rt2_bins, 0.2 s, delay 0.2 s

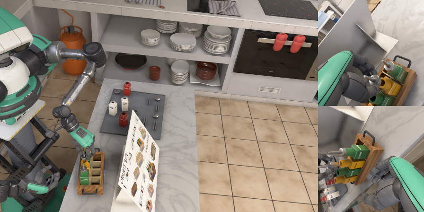R 323 -194 139, -2 100 -7, 68 -4 -74, 30, tips 15 24 125, 21 70 125, 4 69 125, -12 70 122, -28 72 109. L 421 -94 184, 0 0 -100, -100 10 0, 18, tips 15 -29 124, 24 -63 126, 6 -60 125, -10 -43 56, -22 -42 51. Base. Camera 917 -818 1232, -19 73 -66, 94 32 9

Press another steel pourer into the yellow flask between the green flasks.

0 128 128 128 128 128 128 175 128 128 128 128 128 128 128 128 128 128 128 128 128 128 128 128 128 125 127 128 128 247 128 128 128 128 128 128 128 128 128 128 128 128 128 128 128 128 128 128
